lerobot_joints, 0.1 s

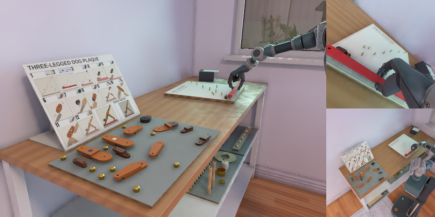R joints 84 108 -103 84 107 -36 -22, 349 -668 50, 1 2 -100, 98 -19 0, 17, tips 15 30 124, 23 62 125, 7 62 124, -10 42 56, -22 41 51. Torso joints 654. Base. Camera 398 788 368, 25 -92 -31, -97 -26 0
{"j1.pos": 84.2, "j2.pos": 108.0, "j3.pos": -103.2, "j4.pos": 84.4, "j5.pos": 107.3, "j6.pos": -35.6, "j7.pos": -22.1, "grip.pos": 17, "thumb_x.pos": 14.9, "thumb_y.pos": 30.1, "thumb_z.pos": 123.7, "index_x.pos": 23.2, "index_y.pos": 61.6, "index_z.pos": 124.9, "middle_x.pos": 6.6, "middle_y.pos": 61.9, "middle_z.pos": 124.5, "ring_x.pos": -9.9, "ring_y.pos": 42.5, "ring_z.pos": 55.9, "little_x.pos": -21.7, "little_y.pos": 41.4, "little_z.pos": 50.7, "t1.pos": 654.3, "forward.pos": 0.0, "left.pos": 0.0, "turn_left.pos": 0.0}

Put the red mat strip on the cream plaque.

{"j1.pos": 84.2, "j2.pos": 107.7, "j3.pos": -103.8, "j4.pos": 84.0, "j5.pos": 107.7, "j6.pos": -35.5, "j7.pos": -22.4, "grip.pos": 2, "thumb_x.pos": 17.2, "thumb_y.pos": 50.7, "thumb_z.pos": 116.1, "index_x.pos": 21.7, "index_y.pos": 51.0, "index_z.pos": 121.3, "middle_x.pos": 5.5, "middle_y.pos": 52.9, "middle_z.pos": 120.3, "ring_x.pos": -10.1, "ring_y.pos": 42.7, "ring_z.pos": 55.9, "little_x.pos": -21.0, "little_y.pos": 40.5, "little_z.pos": 51.1, "t1.pos": 654.3, "forward.pos": 0.0, "left.pos": -0.2, "turn_left.pos": 0.0}
